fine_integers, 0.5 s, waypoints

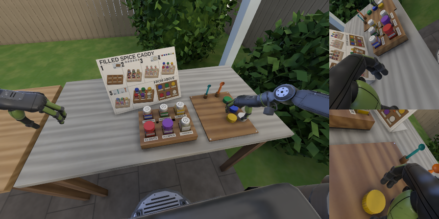R 423 -453 54, 0 0 -100, 81 58 0, 64, tips 15 8 124, 24 86 125, 6 87 125, -10 41 66, -21 40 59. L 411 332 212, -1 0 -100, -17 99 0, 61, tips 15 -9 125, 24 -85 126, 6 -85 125, -10 -40 66, -21 -39 60. Base. Head -11 50. Camera 97 -15 571, 63 -12 -77, -19 -98 0
42309,-45304,5371,-14312,-27894,-29,6362,1526,768,12402,2384,8583,12494,609,8677,12497,-960,4052,6608,-2145,3950,5932,41143,33188,21157,2676,-31227,-23,6085,1514,-883,12469,2413,-8457,12552,623,-8478,12550,-957,-4044,6598,-2140,-3882,5965,0,0,0,-1896,8727

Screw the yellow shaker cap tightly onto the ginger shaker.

42437,-45383,2443,-14310,-27860,-149,4597,1531,1663,12399,2382,7505,12494,606,7728,12500,-960,4053,6613,-2162,3961,5884,41174,33186,21142,2674,-31224,-15,6108,1512,-839,12473,2418,-8469,12553,618,-8570,12542,-960,-4052,6549,-2121,-3877,5968,2,-2,1,-1866,8726
